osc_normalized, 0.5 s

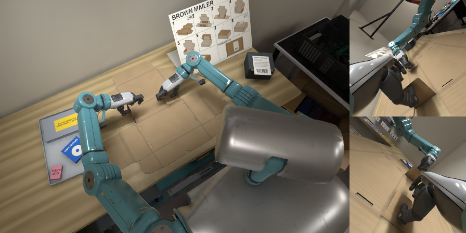R 621 -56 14, 1 34 -94, 0 94 34, 28, tips 16 17 106, 16 77 107, 6 44 74. L 622 95 68, -1 -34 -94, 1 94 -34, 27, tips 16 -18 106, 16 -77 108, 6 -44 74. Base. Camera 81 219 913, 42 -25 -87, -53 -85 -1

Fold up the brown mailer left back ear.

[-0.004, -0.118, 0.253, -0.246, 0.003, -0.006, 0.40, 0.000, 0.000, 0.000, 0.000, 0.000, 0.000, 0.000, 0.000, 0.000, -0.003, -0.220, -0.215, 0.000, 0.000, 0.000, 0.41, -0.006, 0.011, 0.002, 0.000, 0.000, 0.000, 0.000, 0.000, 0.000, 0.000, 0.000, 0.000]
